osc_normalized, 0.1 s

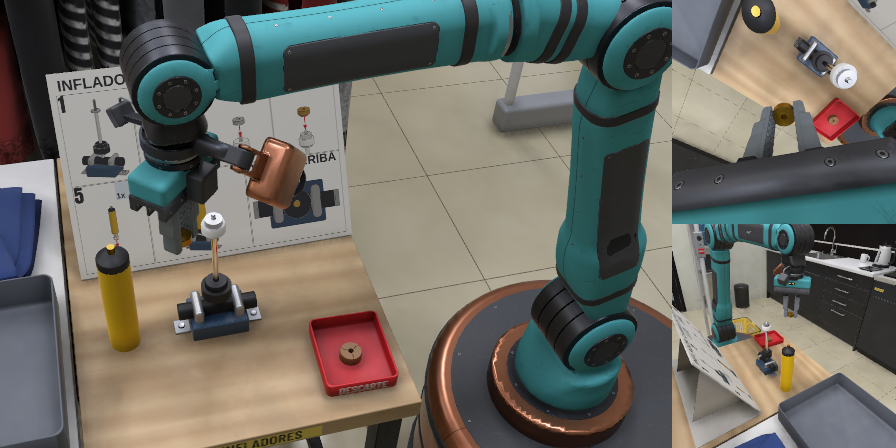R 700 213 1027, 0 1 -100, -46 -89 -1, 22. Camera 587 946 1742, -7 -73 -69, -100 3 6

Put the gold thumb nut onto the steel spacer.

[-0.041, -0.105, -0.045, 0.010, -0.002, 0.097, 1.00]
